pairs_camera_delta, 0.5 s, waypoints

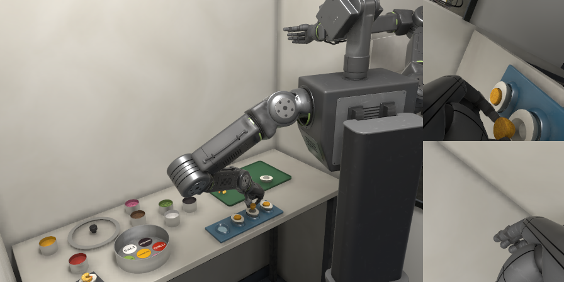R 285 -409 1424, -94 -7 34, 34 -15 93, 81, tips 13 -10 103, 18 89 104, 3 90 105, -11 90 102, -24 88 86. L 156 237 1446, -12 74 67, -87 25 -43, 12, tips 13 -22 104, 13 -56 105, 6 -36 58, -8 -34 51, -18 -34 46. Base. Camera 871, -6 -91 -40

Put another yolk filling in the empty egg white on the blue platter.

R: position x=+0 y=+0 z=+0 rotation rx=+0.0 ry=+0.0 rz=+0.1 | L: position x=+1 y=+16 z=+7 rotation rx=-0.5 ry=+0.0 rz=+0.2 grip=+1 thumb thumb_x=+0 thumb_y=+1 thumb_z=+0 index index_x=+0 index_y=-1 index_z=+0 middle middle_x=+0 middle_y=+0 middle_z=+0 ring ring_x=+0 ring_y=+0 ring_z=+1 little little_x=+1 little_y=+0 little_z=+0 | base forward=+0 left=+0 turn_left=+0.0
